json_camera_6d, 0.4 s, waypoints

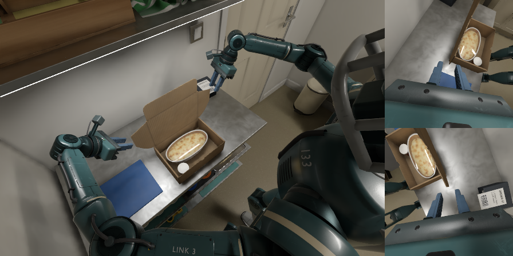R 100 -191 809, -32 68 66, -47 -72 52, 30. L -251 57 669, 44 1 90, 77 51 -39, 30. Base. Camera 788, -2 -59 -81
{"right": {"position": [0.100, -0.191, 0.809], "rotation": [-0.825, 0.143, -0.547, -0.468, -0.715, 0.519], "gripper": 0.030}, "left": {"position": [-0.251, 0.057, 0.669], "rotation": [0.460, -0.862, -0.213, 0.771, 0.507, -0.386], "gripper": 0.030}, "base": [0.000, 0.000, 0.000]}

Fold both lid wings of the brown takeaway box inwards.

{"right": {"position": [0.079, -0.159, 0.802], "rotation": [-0.818, 0.153, -0.554, -0.482, -0.709, 0.515], "gripper": 0.028}, "left": {"position": [-0.213, 0.054, 0.686], "rotation": [0.468, -0.857, -0.217, 0.762, 0.515, -0.392], "gripper": 0.026}, "base": [0.000, 0.000, 0.000]}
